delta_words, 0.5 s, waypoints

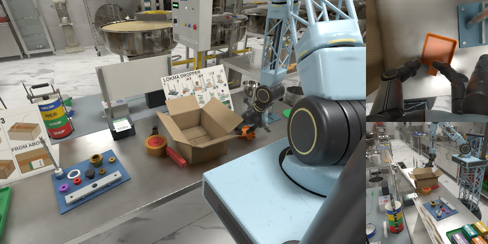R 298 616 821, -14 93 33, 95 4 31, 25, tips 0 -25 176, 30 122 159, 0 23 178, -30 124 158. Camera 1470, -1 56 83, 100 3 0

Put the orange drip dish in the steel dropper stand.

R right 24 up 11 near 18 tipnear 3 cw 12 tipright 3 open 18t500491500i500502498m500509500r500502499
